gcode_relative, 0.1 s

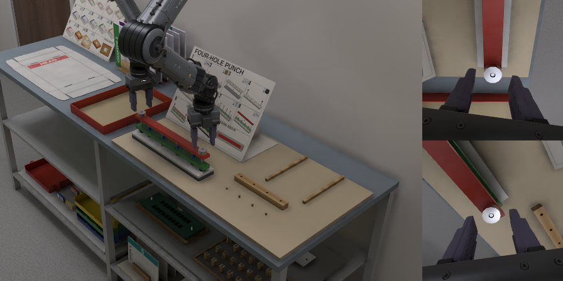R 36 -240 152, 0 0 -100, 90 -43 0, 50. L 30 90 153, 0 0 -100, -99 17 0, 50. Base. Camera -1023 -1422 1145, 58 62 -53, 74 -67 2

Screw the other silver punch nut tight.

T1 G91 G1 X-2.2 Y-1.8 Z9.5
T2 G91 G1 X-2.1 Y2.8 Z8.2
